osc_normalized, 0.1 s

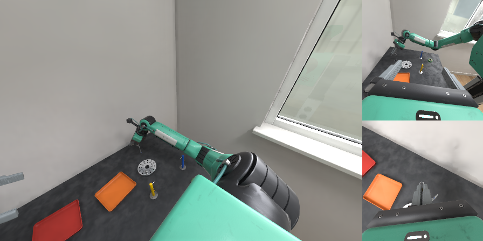R 706 -325 960, 50 37 -78, 60 -80 1, 4. L 521 68 1215, -17 -94 -31, -99 17 3, 110. Camera 110 -70 1537, 50 -65 -58, -79 -61 0

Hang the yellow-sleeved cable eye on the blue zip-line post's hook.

[-0.094, -0.108, 0.031, 0.012, -0.002, -0.023, 0.93, 0.000, 0.000, 0.000, 0.000, 0.000, 0.000, -1.00]
